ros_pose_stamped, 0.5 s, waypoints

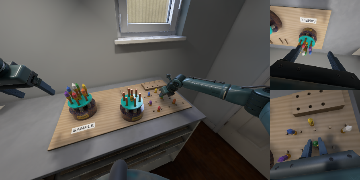R 630 -290 46, 50 14 -86, 27 -96 0, 21. L 428 306 285, 45 2 -89, -3 100 0, 90. Base. Head -8 36. Camera 116 -12 494, 80 -11 -59, -14 -99 0
right_pose: {position: {x: 0.6305, y: -0.2900, z: 0.0462}, orientation: {x: -0.954, y: -0.132, z: -0.265, w: 0.037}}
right_gripper: {position: 0.0211}
left_pose: {position: {x: 0.4278, y: 0.3062, z: 0.2851}, orientation: {x: -0.014, y: 0.973, z: 0.006, w: 0.229}}
left_gripper: {position: 0.0902}
base: {forward: 0.0000, left: 0.0000, turn_left: 0.000}
head: {pan: -0.138, tilt: 0.634}

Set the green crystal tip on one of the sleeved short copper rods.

right_pose: {position: {x: 0.6305, y: -0.2899, z: 0.0642}, orientation: {x: -0.954, y: -0.132, z: -0.265, w: 0.037}}
right_gripper: {position: 0.0095}
base: {forward: 0.0001, left: 0.0002, turn_left: 0.000}
head: {pan: -0.140, tilt: 0.634}
